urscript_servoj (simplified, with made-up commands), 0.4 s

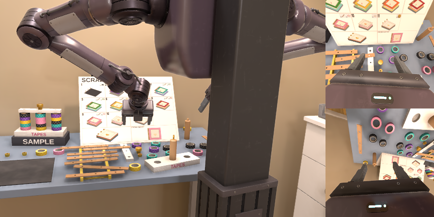R joints -25 78 -13 140 -26 -45 88, 372 -218 188, 56 14 -81, -24 97 0, 76. L joints 73 44 -124 121 -1 -59 -77, 433 70 137, 67 -20 -72, -29 -96 0, 85. Torso joints 831. Base. Camera -691 471 472, 89 -40 -23, -41 -91 4
right: servoj([-0.4282, 1.3587, -0.2323, 2.4497, -0.4623, -0.7940, 1.5377])
right: rq_move(79)
left: servoj([1.2776, 0.7640, -2.1575, 2.1151, -0.0125, -1.0350, -1.3479])
left: rq_move(58)
set_torso([0.831])
set_base([0.000, 0.000, 0.0000])

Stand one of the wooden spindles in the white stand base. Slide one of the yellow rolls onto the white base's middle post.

right: servoj([-0.4138, 1.1718, -0.4279, 2.4560, -0.1923, -1.0099, 1.2722])
right: rq_move(93)
left: servoj([0.9089, 0.6742, -1.8124, 2.0086, -0.1509, -1.3838, -1.1587])
left: rq_move(67)
set_base([0.000, 0.000, -0.0001])
